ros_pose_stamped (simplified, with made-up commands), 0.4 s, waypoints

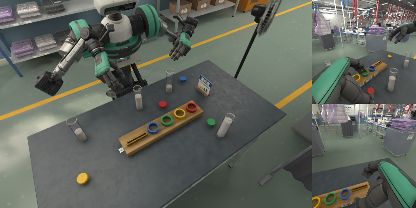R 480 -170 311, 40 44 -81, 82 -57 9, 61, tips 15 9 124, 24 85 125, 6 85 125, -10 40 66, -21 39 59. L 384 170 264, -3 -66 -75, -88 37 -29, 60, tips 15 -9 124, 24 -85 125, 6 -85 125, -10 -40 66, -21 -39 60. Base. Camera 1017 -330 786, -56 35 -75, 53 85 0
right_pose: {position: {x: 0.4800, y: -0.1696, z: 0.3107}, orientation: {x: -0.836, y: -0.451, z: -0.293, w: 0.105}}
right_gripper: {position: 0.0609}
right_thumb: {thumb_x: 0.0150, thumb_y: 0.0088, thumb_z: 0.1244}
right_index: {index_x: 0.0238, index_y: 0.0847, index_z: 0.1253}
right_middle: {middle_x: 0.0059, middle_y: 0.0847, middle_z: 0.1254}
right_ring: {ring_x: -0.0100, ring_y: 0.0403, ring_z: 0.0659}
right_little: {little_x: -0.0211, little_y: 0.0388, little_z: 0.0594}
left_pose: {position: {x: 0.3836, y: 0.1696, z: 0.2644}, orientation: {x: 0.477, y: -0.805, z: 0.296, w: 0.192}}
left_gripper: {position: 0.0604}
left_thumb: {thumb_x: 0.0151, thumb_y: -0.0094, thumb_z: 0.1244}
left_index: {index_x: 0.0238, index_y: -0.0848, index_z: 0.1254}
left_middle: {middle_x: 0.0061, middle_y: -0.0847, middle_z: 0.1253}
left_ring: {ring_x: -0.0102, ring_y: -0.0405, ring_z: 0.0658}
left_little: {little_x: -0.0214, little_y: -0.0394, little_z: 0.0599}
base: {forward: 0.0000, left: 0.0000, turn_left: 0.000}

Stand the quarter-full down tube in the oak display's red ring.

right_pose: {position: {x: 0.4776, y: -0.1376, z: 0.2469}, orientation: {x: -0.842, y: -0.518, z: -0.130, w: 0.082}}
right_gripper: {position: 0.0614}
right_thumb: {thumb_x: 0.0152, thumb_y: 0.0083, thumb_z: 0.1244}
right_index: {index_x: 0.0237, index_y: 0.0849, index_z: 0.1253}
right_middle: {middle_x: 0.0060, middle_y: 0.0849, middle_z: 0.1254}
right_ring: {ring_x: -0.0100, ring_y: 0.0403, ring_z: 0.0654}
right_little: {little_x: -0.0216, little_y: 0.0385, little_z: 0.0600}
left_pose: {position: {x: 0.3792, y: 0.1665, z: 0.2001}, orientation: {x: 0.418, y: -0.892, z: 0.105, w: 0.139}}
left_gripper: {position: 0.0613}
left_thumb: {thumb_x: 0.0152, thumb_y: -0.0091, thumb_z: 0.1244}
left_index: {index_x: 0.0238, index_y: -0.0850, index_z: 0.1254}
left_middle: {middle_x: 0.0060, middle_y: -0.0849, middle_z: 0.1253}
left_ring: {ring_x: -0.0102, ring_y: -0.0406, ring_z: 0.0660}
left_little: {little_x: -0.0211, little_y: -0.0394, little_z: 0.0601}
base: {forward: -0.0001, left: 0.0001, turn_left: 0.000}
